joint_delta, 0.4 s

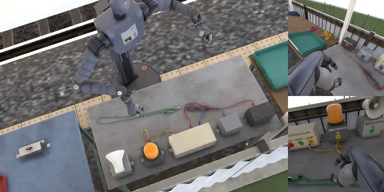R joints -8 45 -21 124 -5 -55 111, 498 -264 75, 51 48 -72, 69 -72 1, 13, tips 15 27 124, 15 66 125, 6 43 74, -10 40 66, -22 39 59. L joints -15 45 31 130 56 -65 65, 478 344 263, 44 -60 -67, -81 -58 0, 13, tips 15 -27 124, 15 -67 125, 7 -44 74, -10 -40 66, -21 -39 60. Torso joints 779. Base. Camera 1123 -604 1930, -35 21 -91, 67 74 -9

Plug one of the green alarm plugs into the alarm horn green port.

R678435378374604563365499t500500500i500501500m500500500r500500500l500500500 L499499500500500501499499t500500500i499499500m500500500r500500499l500500500
